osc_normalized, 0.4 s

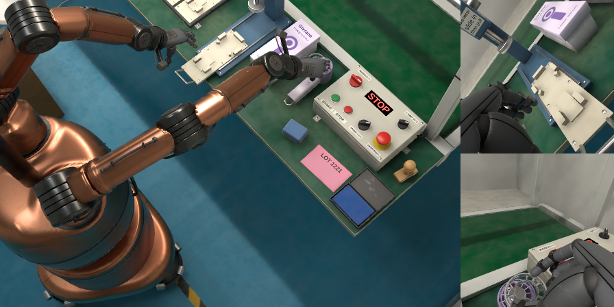R 787 -235 122, 56 36 -74, 56 -83 1, 21, tips 13 15 104, 13 61 105, 5 36 57, -8 34 50. L 518 45 109, 0 0 -100, -100 0 0, 81, tips 13 10 103, 18 -89 104, 3 -89 105, -11 -90 102. Camera 112 -803 1513, 21 34 -92, 77 -64 -6

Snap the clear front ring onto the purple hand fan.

[0.142, -0.011, -0.001, 0.000, 0.000, 0.000, 0.55, 0.000, 0.000, 0.000, 0.000, 0.000, 0.000, 0.000, 0.000, 0.000, 0.000, 0.000, 0.000, 0.000, 0.000, 0.000, 0.000, 0.000, 0.000, -1.00, 0.000, 0.000, 0.000, 0.000, 0.000, 0.000, 0.000, 0.000, 0.000, 0.000, 0.000, 0.000]
